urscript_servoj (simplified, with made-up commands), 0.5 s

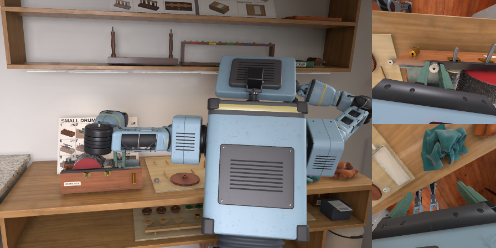R joints 138 49 -85 120 -64 102 -106, 381 -204 281, 0 0 -100, 0 -100 0, 110. L joints 105 125 -81 126 95 -89 8, 199 567 128, 1 0 -100, -13 99 0, 23. Torso joints 435. Base. Camera -1116 146 654, 97 9 -24, 10 -99 2
right: servoj([2.4060, 0.8546, -1.4801, 2.0866, -1.1161, 1.7799, -1.8482])
right: rq_move(0)
left: servoj([1.8311, 2.1847, -1.4116, 2.1958, 1.6574, -1.5451, 0.1444])
left: rq_move(202)
set_torso([0.435])
set_base([0.000, 0.000, 0.0000])

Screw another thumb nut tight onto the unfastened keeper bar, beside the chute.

right: servoj([2.4101, 0.8546, -1.4779, 2.0856, -1.1132, 1.7827, -1.8476])
left: servoj([1.8622, 2.1855, -1.4199, 2.1955, 1.6543, -1.5635, -0.9518])
left: rq_move(225)
set_torso([0.434])
